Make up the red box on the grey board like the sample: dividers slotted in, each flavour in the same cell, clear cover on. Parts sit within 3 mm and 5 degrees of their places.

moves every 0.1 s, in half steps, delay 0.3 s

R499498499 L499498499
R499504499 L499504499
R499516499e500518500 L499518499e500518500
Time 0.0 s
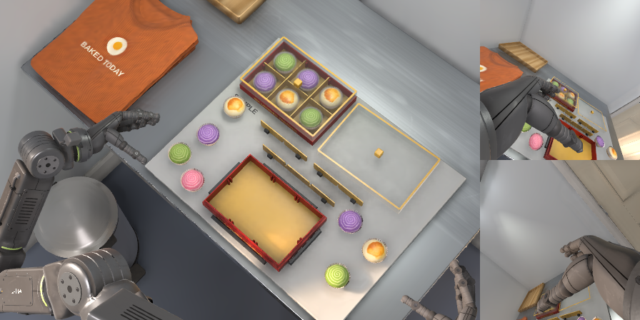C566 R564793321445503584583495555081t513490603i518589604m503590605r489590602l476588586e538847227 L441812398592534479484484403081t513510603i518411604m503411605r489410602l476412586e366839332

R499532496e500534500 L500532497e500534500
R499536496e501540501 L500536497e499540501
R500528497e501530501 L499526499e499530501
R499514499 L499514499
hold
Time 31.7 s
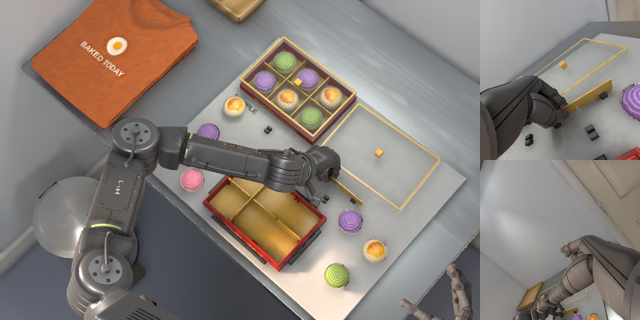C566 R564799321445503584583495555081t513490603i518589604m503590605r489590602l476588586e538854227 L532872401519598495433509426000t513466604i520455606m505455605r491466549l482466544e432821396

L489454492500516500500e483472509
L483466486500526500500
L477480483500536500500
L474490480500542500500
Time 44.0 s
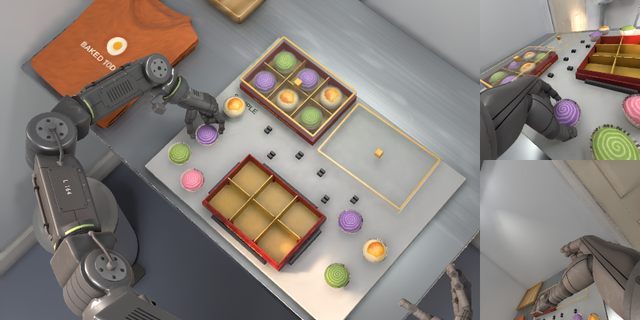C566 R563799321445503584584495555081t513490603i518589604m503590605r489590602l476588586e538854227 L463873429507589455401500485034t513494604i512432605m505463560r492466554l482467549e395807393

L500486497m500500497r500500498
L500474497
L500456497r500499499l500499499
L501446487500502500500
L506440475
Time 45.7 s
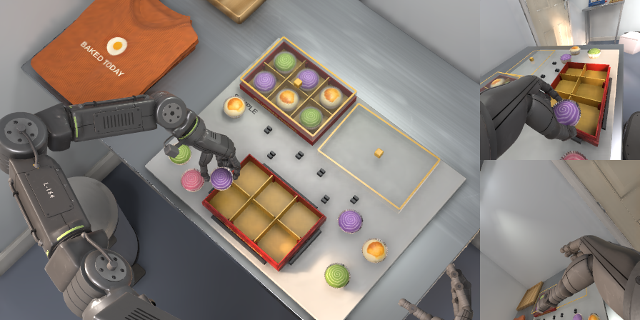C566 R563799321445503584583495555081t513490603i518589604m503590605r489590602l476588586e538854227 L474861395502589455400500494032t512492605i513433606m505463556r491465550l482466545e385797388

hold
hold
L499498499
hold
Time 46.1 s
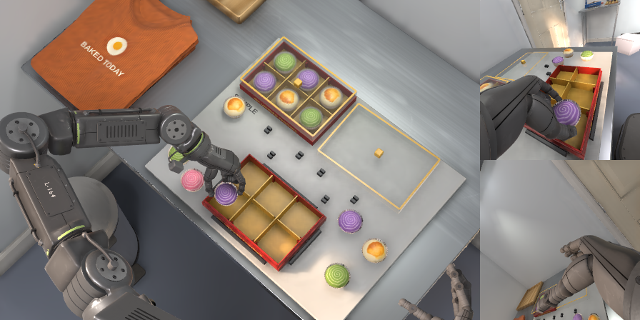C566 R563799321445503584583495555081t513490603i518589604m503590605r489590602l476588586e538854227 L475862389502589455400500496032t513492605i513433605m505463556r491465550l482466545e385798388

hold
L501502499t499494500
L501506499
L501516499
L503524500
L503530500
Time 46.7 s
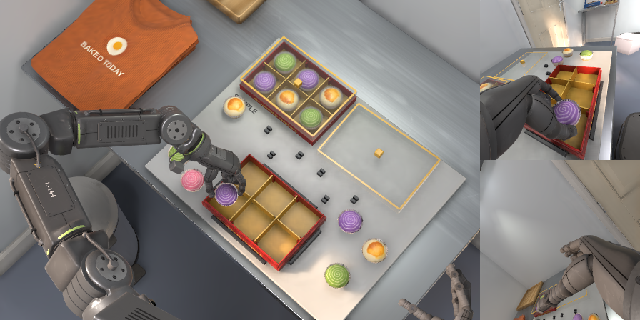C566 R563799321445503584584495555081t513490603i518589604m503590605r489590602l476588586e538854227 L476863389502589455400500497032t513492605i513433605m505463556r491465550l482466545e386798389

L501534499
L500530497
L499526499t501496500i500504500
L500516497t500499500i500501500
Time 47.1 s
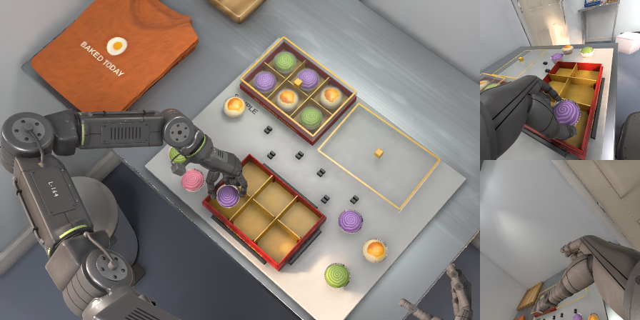C566 R563799321445503584584495555081t513490603i518589604m503590605r489590602l476588586e538854227 L476867389502589455400500497032t512492605i513433605m505463556r491465550l482466545e387800389

L500510497t500501500i500499500
Lt500501500i500499500
Lt500502500i500498500
Lt500503500i500498500
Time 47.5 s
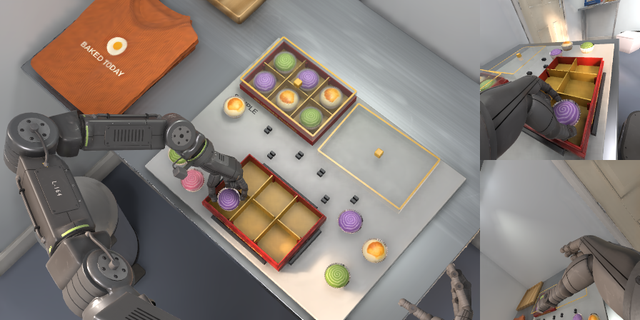C566 R563799321445503584584495555081t513490603i518589604m503590605r489590602l476588586e538854227 L476871389502589455400500497032t512493605i512432605m505463556r491465550l482466545e388801390

Lt500503500i500497500
Lt500501500i500496500m500500501r500500501l500500501
Lt500499500m500500504
L499494499m500500505r500500502l500500502
L499486499m500500505l500500502
L499470499r500500502
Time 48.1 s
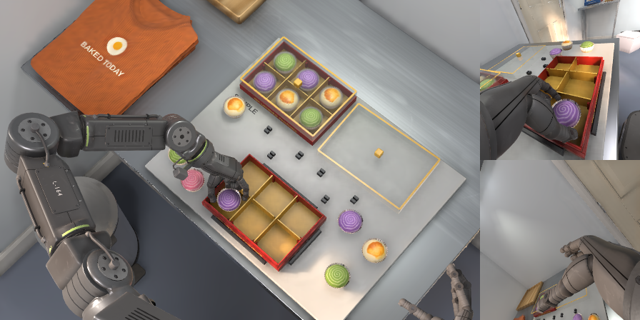C566 R563799321445503584583495555081t513490603i518589604m503590605r489590602l476588586e538854227 L476872389502589455400500497038t512496605i512427605m505463556r491465550l482466546e388802390

L497454500l500500501
L489444509r500500502l500500501
L475444523
L455456543t500503500i500497500
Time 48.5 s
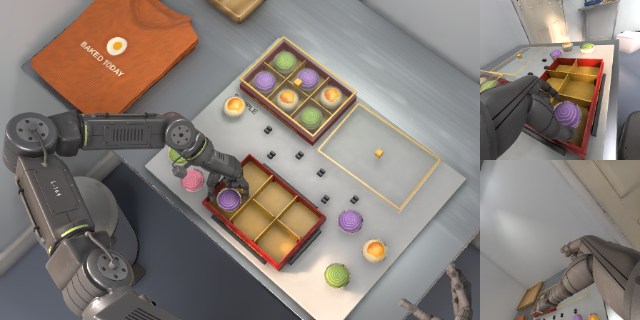C566 R563799321445503584583495555081t513490603i518589604m503590605r489590602l476588586e538854227 L476869389502589455400500496037t512495605i512427605m505463562r491465553l482466548e388801390

L435476563500502500500l501500501
L418494580500504500500r500501501
L408508589
L407514591500504500500l500501501
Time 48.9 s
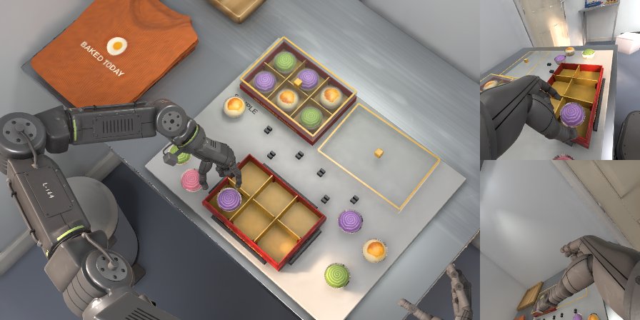C566 R563799321445503584583495555081t513490603i518589604m503590605r489590602l476588586e538854227 L471861394502589455400500496040t512496605i512425605m505463562r491465554l481466549e384796388

L414514584
L428512567
L446508548
L466506528501502501500
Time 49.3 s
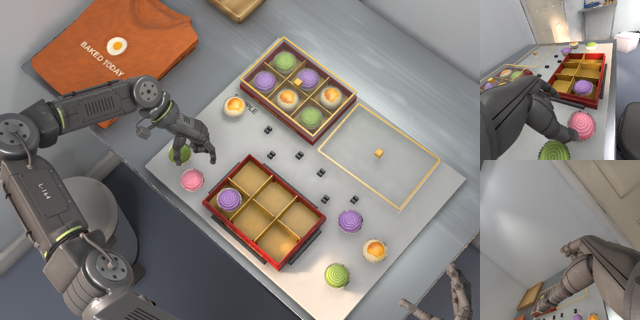C566 R563799321445503584583495555081t513490603i518589604m503590605r489590602l476588586e538854227 L457862409501589455400500498042t512498605i512424605m505463562r491466555l482467550e382794386

L483502514
hold
hold
L500498497500500500500
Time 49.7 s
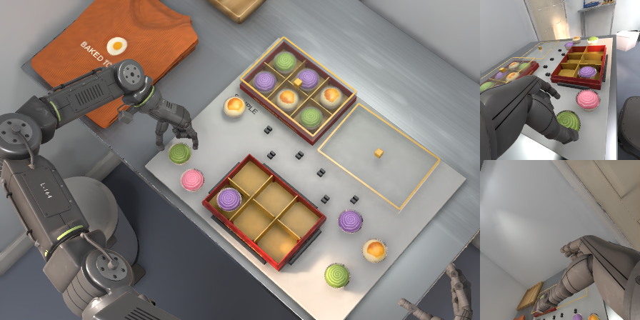C566 R563799321445503584583495555081t513490603i518589604m503590605r489590602l476588586e538854227 L448864417501589455400500499042t512498605i512424605m505463562r491466555l482467550e382795386

hold
L500500497
L499504499
L499510499
L499520499
L500530497
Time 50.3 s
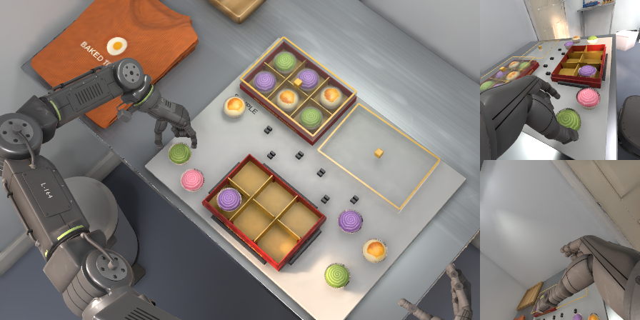C566 R563799321445503584583495555081t513490603i518589604m503590605r489590602l476588586e538854227 L448864418500589455400500500042t512498605i512424605m505463562r491466555l482467550e383795387

L500534497
L500532497
L500526497
L500518497t500498500i500503500
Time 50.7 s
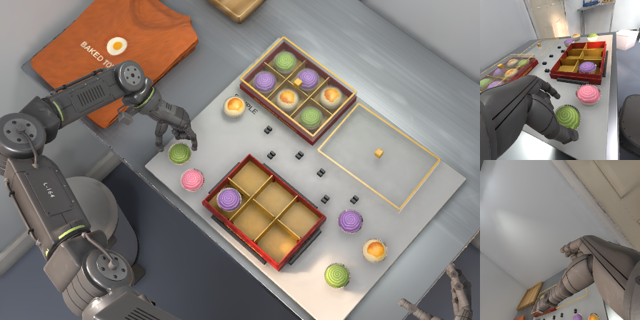C566 R563799321445503584584495555081t513490603i518589604m503590605r489590602l476588586e538854227 L448868418500589455400500500042t512498605i512424605m505463562r491466555l482467550e384796387

L499510499t500496500i500506500
L499506499
Lt500497500i500506500
L500502497t500497500i500505500
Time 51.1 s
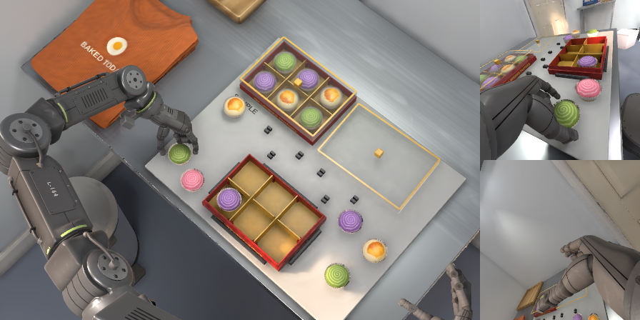C566 R563799321445503584584495555081t513490603i518589604m503590605r489590602l476588586e538854227 L448872418500589455400500500040t512497605i512425605m505463562r491466555l482467550e385798388

Li500502500
Li500504500l501500499
Lt501495500i501506500m500500498r500500498l501500498
Lm500500497
Lt500494500i501507500r500500498l500500498
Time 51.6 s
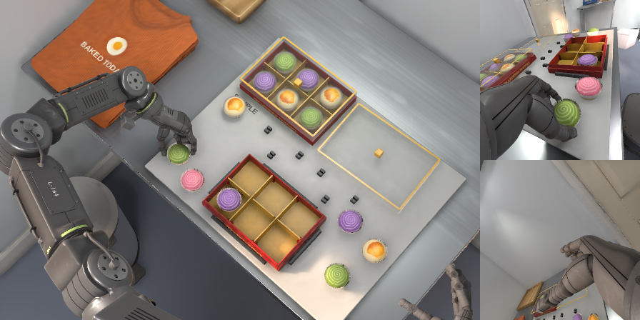C566 R563799321445503584584495555081t513490603i518589604m503590605r489590602l476588586e538854227 L448873418500589455400500500034t513494605i512432605m505463561r491466555l482467549e385799388

Lm500500497r500500498l500500498
L500494497t500493500r500500498
L499486499m500500497r500500498l500499498
L500472497
L500456497
L508446494r500499499
L523442489
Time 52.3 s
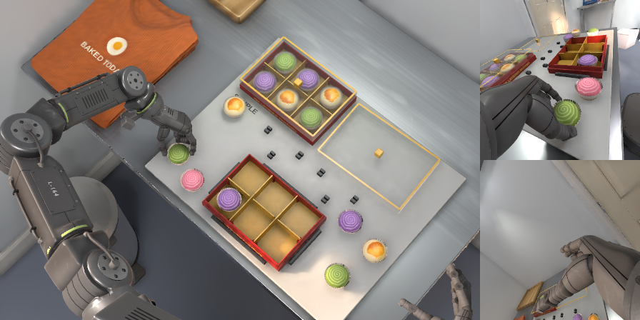C566 R563799321445503584583495555081t513490603i518589604m503590605r489590602l476588586e538854227 L448873418500589455400500500033t513493605i513433606m505463557r492466551l482467546e385799388

L544448479
L569462467
L592478459500498500500
L607490454500496500500
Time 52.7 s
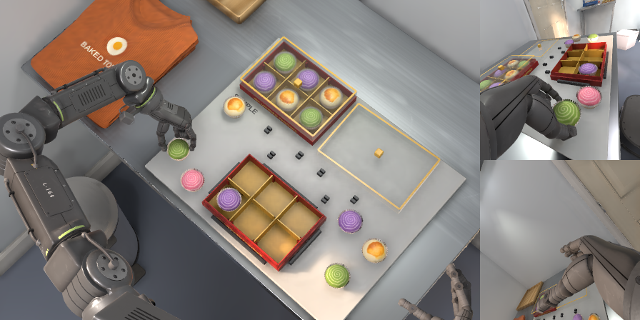C566 R563799321445503584583495555081t513490603i518589604m503590605r489590602l476588586e538854227 L449865417500589455400500499032t513492605i513433606m505463556r492466550l482466546e383796387

L616496451
L617500450499496499500
L610502451
L595506459e551532522
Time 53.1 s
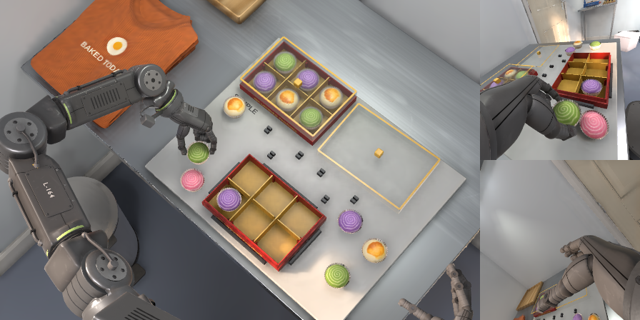C566 R563799321445503584584495555081t513490603i518589604m503590605r489590602l476588586e538854227 L463860412500589455400499499032t513492605i513433606m505463556r492466550l482466546e386798389

L572508467501498499500
L547508479
L524508487
L510504493
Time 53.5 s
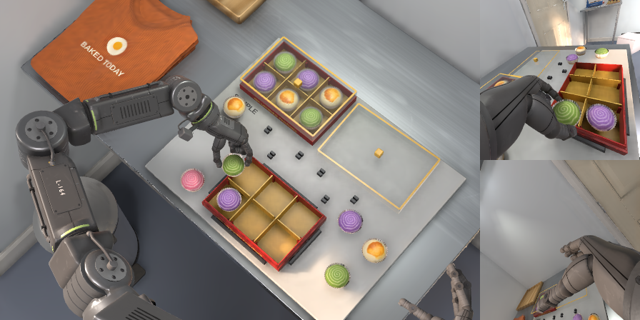C566 R563799321445503584584495555081t513490603i518589604m503590605r489590602l476588586e538853227 L481861404501589454400499497032t513492605i513433606m505463556r492465550l482466546e394805393

hold
hold
hold
L500502497
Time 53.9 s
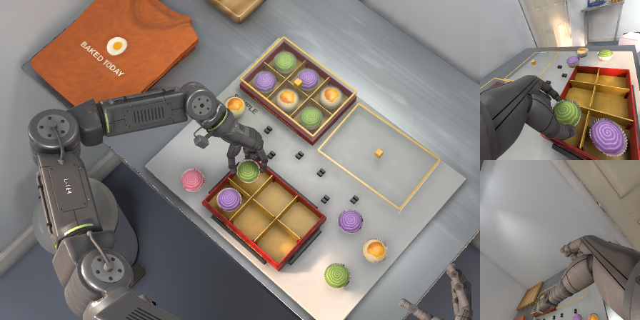C566 R563799321445503584584495555081t513490603i518589604m503590605r489590602l476588586e538853227 L488863402501589455400500497031t513492605i513433606m505463556r492465550l482466546e398806394

L501506499
L501516499
L501524499
L501530499
L501532499
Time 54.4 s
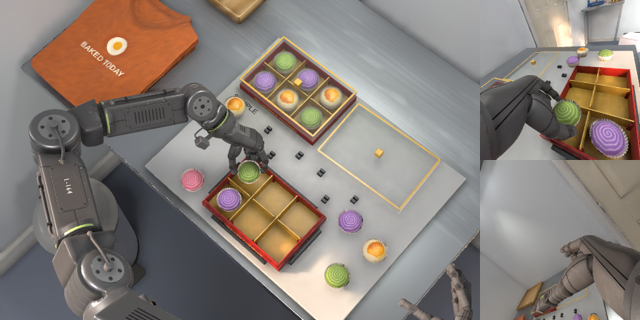C566 R563799321445503584584495555081t513490603i518589604m503590605r489590602l476588586e538853227 L488863402501589455400500497031t513492605i513433606m505463556r492465550l482466546e398807394

L500530497
L499524499t501496500i500504500
L499516499t500499500i500501500
L499510499t500501500i500499500
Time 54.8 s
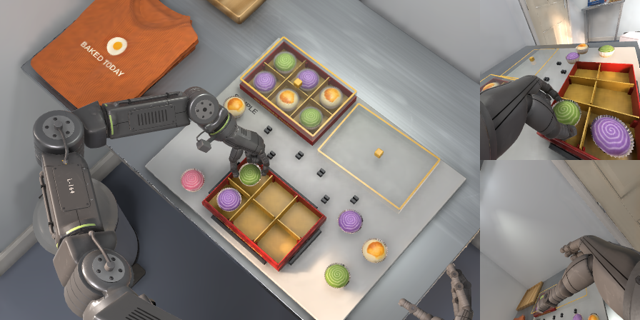C566 R563799321445503584584495555081t513490603i518589604m503590605r489590602l476588586e538853227 L488868402501589455400500497031t513492605i513433606m505463556r492465550l482466546e399808394

Lt500501500i500499500
Lt500502500i500498500
Lt500503500i500498500
Lt500503500i500497500
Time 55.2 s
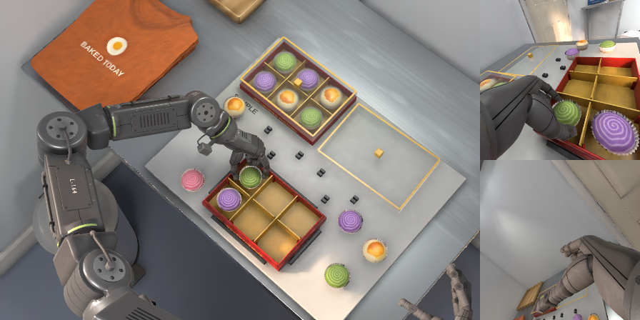C566 R563799321445503584584495555081t513490603i518589604m503590605r489590602l476588586e538853227 L488872402502589455400500497033t513493605i513432606m505463556r492465550l482466546e400810394

Lt500502500i500496500m500500502r500500501l500500501
Lt500499500m500500504r500500502
L500494497m500500505r500500503l500500502
L500486497m500500504
L500472497r500500502
L499454499500498500500r500500502l500500501
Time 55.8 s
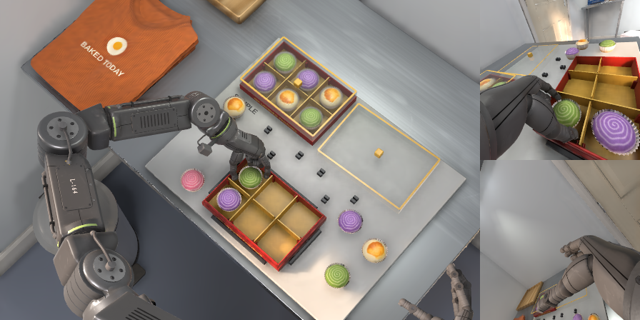C566 R563799321445503584583495555081t513490603i518589604m503590605r489590602l476588586e538853227 L488872402501589455400500497038t513496605i513427606m505463558r492466551l482466546e400810394

L497442503500494500500m500500501l500500501
L494440511500490500500
L492450523500482500500t500503500i500497500r500501501
L489468537500472500500l501500501
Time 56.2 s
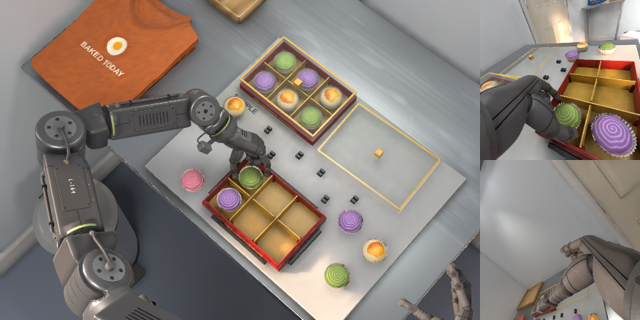C566 R563799321445503584583495555081t513490603i518589604m503590605r489590602l476588586e538853227 L488868402502589455400500496037t513495605i513427606m505463562r492466554l482466548e399809394

L486484548500464500500
L485496555500458500500
L482502558500454500500l500501501
L483506559500454500500
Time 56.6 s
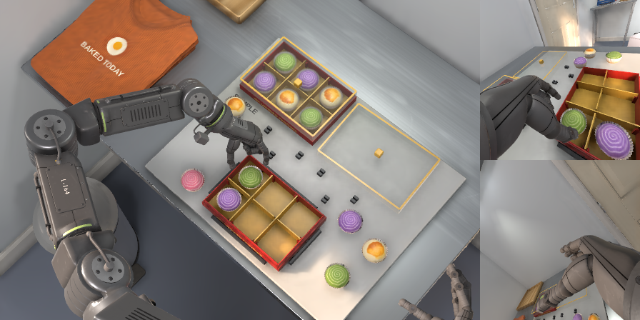C566 R563799321445503584583495555081t513490603i518589604m503590605r489590602l476588586e538853227 L487860405506589455401500487040t513497605i513425606m505463562r492466555l482466549e396805393

L483506559501454499500
L482506561501454499500
L482506561501452499500
L482506558500452500500
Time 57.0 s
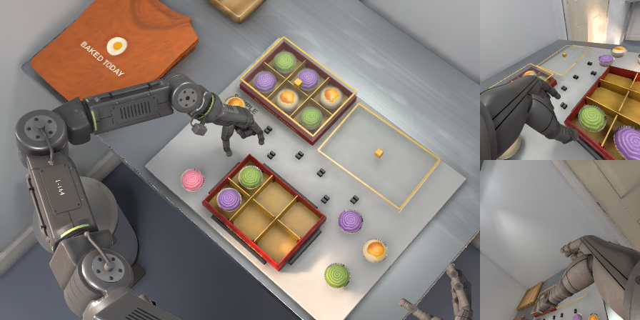C566 R563799321445503584583495555081t513490603i518589604m503590605r489590602l476588586e538853227 L485860415517589457407500463042t513498605i513424606m505463562r492467556l482467550e392803392

L482506558501454501500
L483506559501454501500
L483506559503454500500
L485506558501452499500
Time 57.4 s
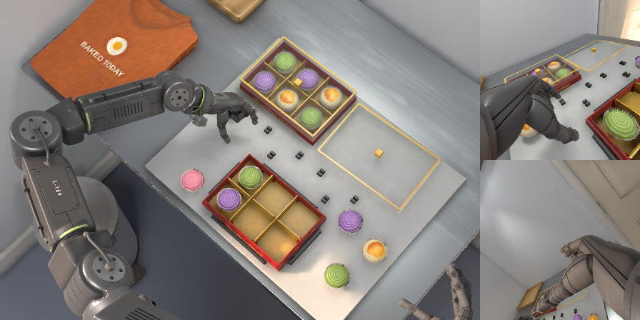C566 R563799321445503584583495555081t513490603i518589604m503590605r489590602l476588586e538853227 L483861426528589464421500439042t513498605i513424606m505463562r492467556l482467550e390802391

L485506555501454499500
L486504551500458500500
L489502542501466501500
L492502531501476501500
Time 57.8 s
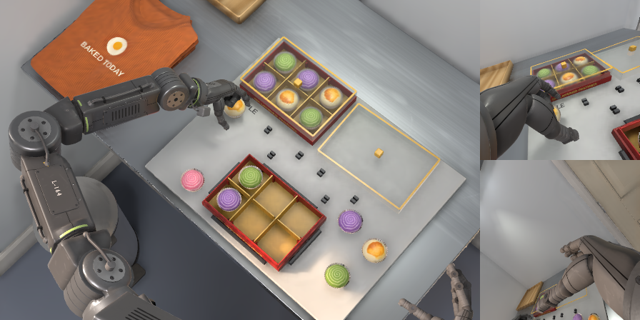C566 R563799321445503584584495555081t513490603i518589604m503590605r489590602l476588586e538853227 L480863437536589473440500420042t513498605i513424606m505463562r492467556l482467550e390802391

L494500517501484499500
hold
L499498501500496500500
hold
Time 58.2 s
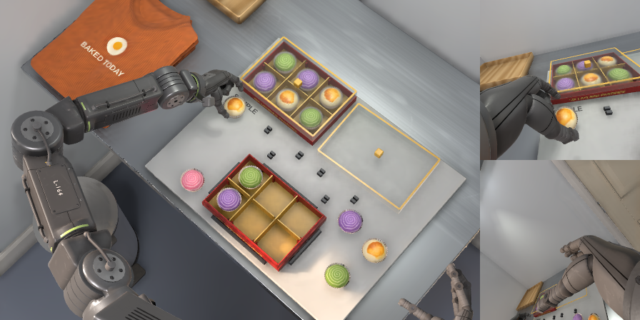C566 R563799321445503584584495555081t513490603i518589604m503590605r489590602l476588586e538853227 L478864445541589481458500409042t513498605i513424606m505463562r492467556l482467550e391802391

hold
hold
L499504496
L499510496
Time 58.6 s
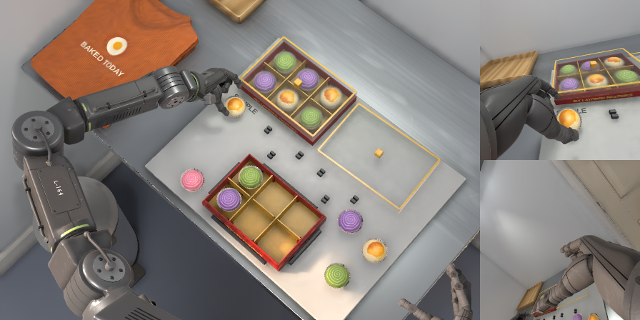C566 R563799321445503584583495555081t513490603i518589604m503590605r489590602l476588586e538853227 L478864446542589482461500408042t513498605i513424606m505463562r492467556l482467550e391803391

L499520496
L500526497
L500532497
L500532497
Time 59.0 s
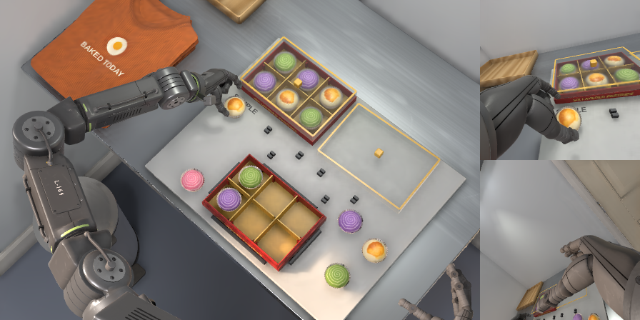C566 R563799321445503584583495555081t513490603i518589604m503590605r489590602l476588586e538853227 L478865446542589482461500408042t513498605i513424606m505463562r492467556l482467550e391803392

L499526499
L499518499t500499500i500501500
Lt500496500i500503500
L500504497
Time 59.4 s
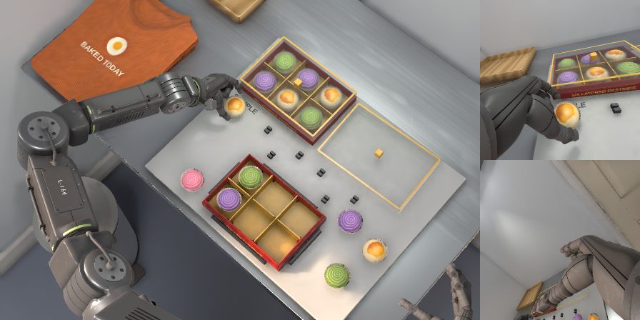C566 R563799321445503584584495555081t513490603i518589604m503590605r489590602l476588586e538853227 L478871446542589482461500408042t513498605i513424606m505463562r492467556l482467550e393804392

L499502496t500497500i500503500
L499502496t500497500i500503500
Lt500497500i500503500
Lt500497500i500503500
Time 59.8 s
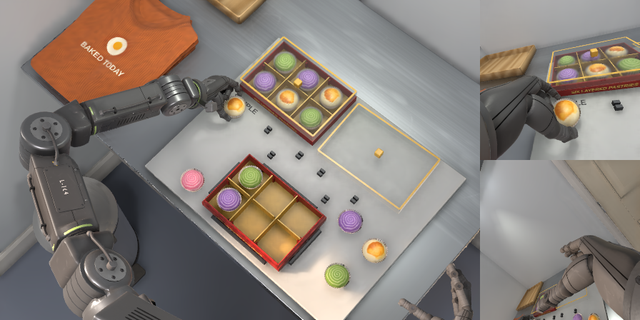C566 R563799321445503584583495555081t513490603i518589604m503590605r489590602l476588586e538853227 L478873446542589482461500408037t513495605i513427606m505463562r492467556l482467550e393805392

Lt500497500i500504500
Lt500500499i500501500
Lt500495500i500505500m500500498r500499498l500500499
Lm500500497r500500497l501500498
L500494497t500493500i500506499
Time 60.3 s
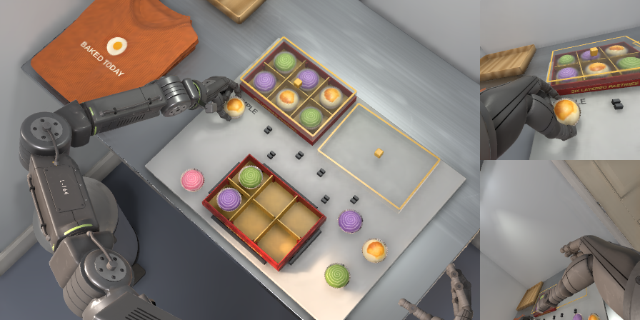C566 R563799321445503584583495555081t513490603i518589604m503590605r489590602l476588586e538853227 L478873446542589482461500408033t513492605i513430606m505463562r492467556l482467550e393806392

L500486497m500500497r500500498l501500498
L500472497r500500498l500500498
L500454497501502499500m500500497r500500498l500500498
L501442487501506499500r500499498
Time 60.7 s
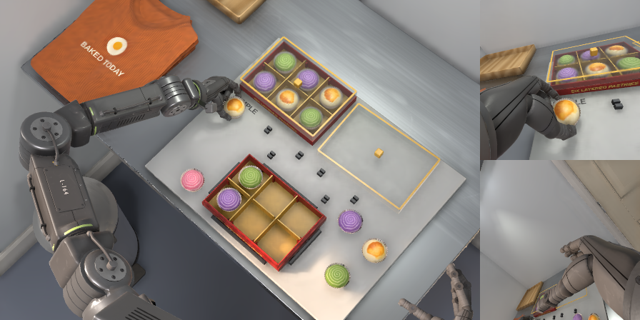C566 R563799321445503584583495555081t513490603i518589604m503590605r489590602l476588586e538853227 L478873446542589482461500408032t512491605i512431605m505463559r492467553l483467548e393806392

L503440475500512500500
L507448456500520500500
L510464436500530500500i501505500r500499499l500499499
L512478419500538500500
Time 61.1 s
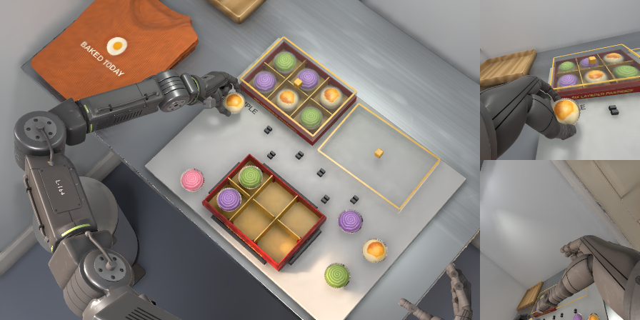C566 R563799321445503584583495555081t513490603i518589604m503590605r489590602l476588586e538853227 L478866445542589482460500409031t512491605i512431605m505463556r492466551l482467546e392803392

L514490407500544500500t501493500i501507500
L515496400500548500500
L517498395500550500500
L515498394499550499500
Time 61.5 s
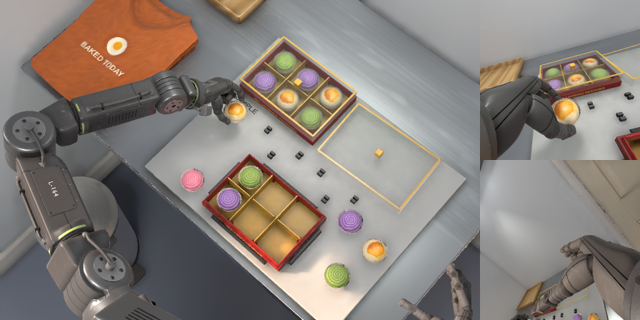C566 R563799321445503584583495555081t513490603i518589604m503590605r489590602l476588586e538853227 L480860435538589475445500417031t512490605i513432605m505463556r492465550l482466545e388800390

L517498395499550499500
L517498395499548499500
L517500395499548501500
L518500394499550501500
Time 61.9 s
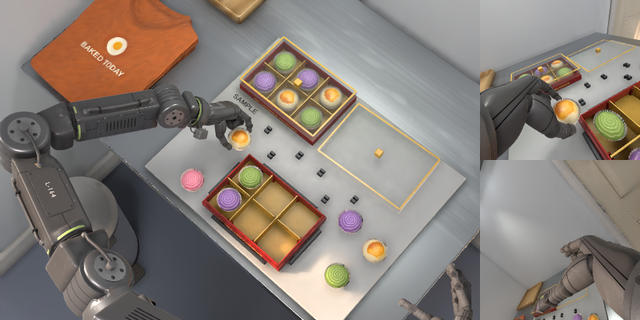C566 R563799321445503584583495555081t513490603i518589604m503590605r489590602l476588586e538853227 L482860418529589466424500435030t513490605i513432605m505463556r492465550l482466545e386798389

L517500392499550501500
L518500394499550499500
L515500397499548499500
L514502404499544499500
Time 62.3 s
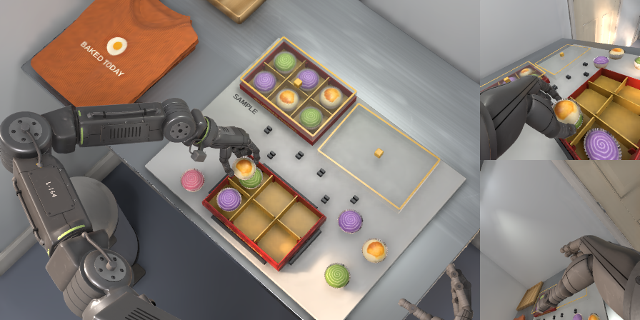C566 R563799321445503584583495555081t513490603i518589604m503590605r489590602l476588586e538853227 L485860400518589459409500459030t513490605i513432605m505463556r492465550l482466545e387799389

L512506417500538500500
L510508436500530500500
L505510458500520500500
L503508475
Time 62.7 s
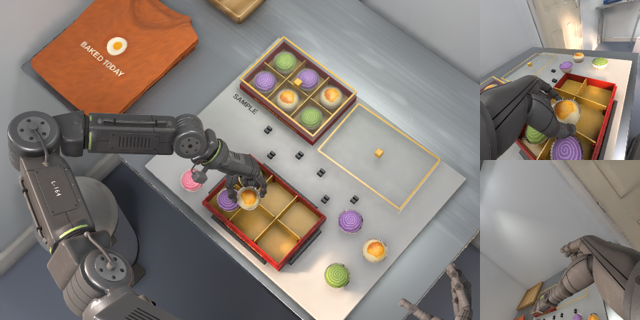C566 R563799321445503584583495555081t513490603i518589604m503590605r489590602l476588586e538853227 L487861384507589455401500485030t513490605i513432605m505463556r492465550l482466545e390801391

hold
hold
hold
hold
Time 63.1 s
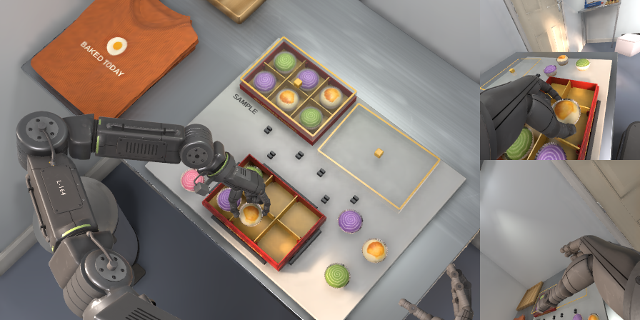C566 R563799321445503584584495555081t513490603i518589604m503590605r489590602l476588586e538853227 L488863377502589455400500496030t513490605i513432605m505463556r492465550l482466545e392804392

L500502500
L500508500
L500516500
L500522500
L501528499
L499532499
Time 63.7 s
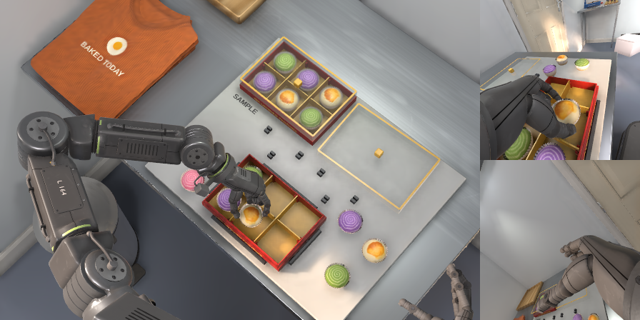C566 R563799321445503584584495555081t513490603i518589604m503590605r489590602l476588586e538853227 L488863377502589455400500496030t513490605i513432605m505463556r492465550l482466545e393805392

L499530499
L499524499t500495500i500504500
L500516497t500498500i500501500
Lt500501500i500499500
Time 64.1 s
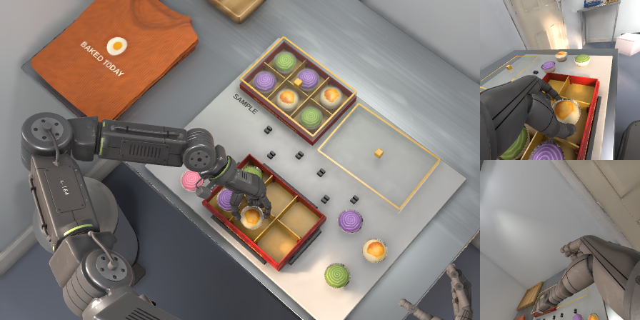C566 R563799321445503584584495555081t513490603i518589604m503590605r489590602l476588586e538853227 L489868377502589455400500496030t513490605i513432605m505463556r492465550l482466545e394806392

Lt500502500i500499500
L499500499t500502500i500499500
Lt500503500i500498500
Lt500503500i500497500
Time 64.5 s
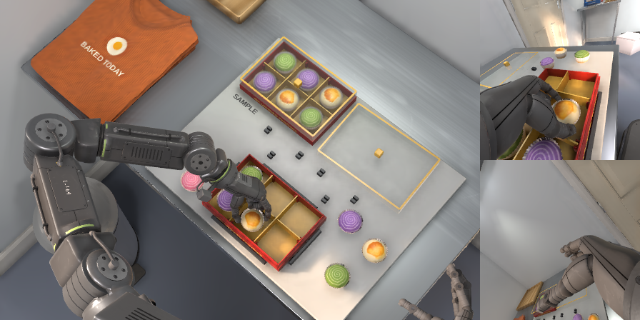C566 R563799321445503584584495555081t513490603i518589604m503590605r489590602l476588586e538853227 L489871377502589455400500496031t513490605i513431605m505463556r492465550l482466545e395808393

hold
Li500498500m500500501r500500501l500500501
L499494499m500500503
L499488499m500500505r500500503l500500502
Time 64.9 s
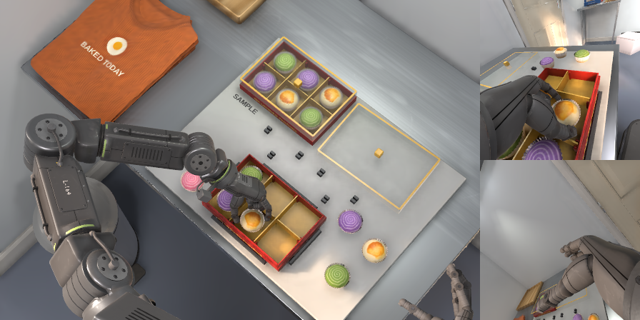C566 R563799321445503584584495555081t513490603i518589604m503590605r489590602l476588586e538853227 L489872377502589455400500496035t512493605i513429605m505463556r492465550l482466545e395808393

L500474497l500500502
L500458497m500500503r499500503
L507446493500502500500l500500501
L518444484500504500500l500500501
L537454472500506500500t500503500i500497500r500500501l500500501
